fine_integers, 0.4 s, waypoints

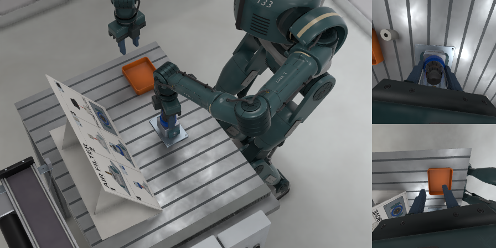R 439 -191 151, 1 0 -100, -98 -20 -1, 41. L 440 60 68, 0 -1 -100, 15 99 -1, 50. Base. Camera 922 993 1575, -28 -48 -83, -87 50 0
43888,-19082,15127,-24331,19774,-30,4135,43969,5979,6810,2381,31273,-152,4976,0,0,0

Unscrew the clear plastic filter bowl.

43871,-19046,15078,-24331,19773,-37,4135,43908,6030,6799,-12108,29002,-199,3765,-58,-22,-1
